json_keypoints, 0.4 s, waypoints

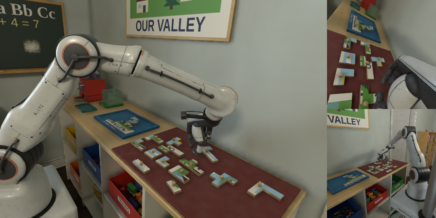R 619 -205 60, 1 1 -100, 53 85 1, 8, tips 24 45 154, 25 88 156, 9 62 105, -14 57 93, -30 55 84. Base. Camera 50 -639 479, 63 70 -33, 75 -65 5
{"arm": {"points": [618.8, -205.8, 180.3, 612.0, -216.7, 60.1, 627.0, -193.0, 60.4], "thumb": [24.1, 45.5, 154.4], "index": [25.1, 87.8, 156.3], "middle": [8.7, 61.8, 105.2], "ring": [-13.8, 57.2, 93.4], "little": [-30.2, 55.1, 84.4]}, "base": [0.0, 0.0, 0.000]}

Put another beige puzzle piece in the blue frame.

{"arm": {"points": [614.7, -344.9, 166.4, 607.5, -357.5, 46.4, 620.8, -332.9, 46.3], "thumb": [24.2, 45.3, 154.5], "index": [25.0, 87.4, 156.1], "middle": [8.3, 62.2, 104.8], "ring": [-14.6, 57.3, 93.9], "little": [-29.8, 55.0, 84.4]}, "base": [-0.1, 0.0, 0.000]}
